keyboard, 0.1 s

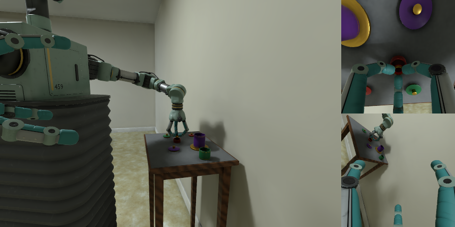R -175 20 248, 68 16 72, 70 -44 -56, 142, tips 0 -82 147, 71 41 147, -71 41 147. L 37 279 865, 0 100 0, -81 0 -58, 16, tips 0 17 132, 14 -8 132, -13 -7 133. Camera 314, 0 17 98, 100 -1 0

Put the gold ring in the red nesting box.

L> a1 f2 w1 x3 index 2 -1 1 middle -1 -2 1
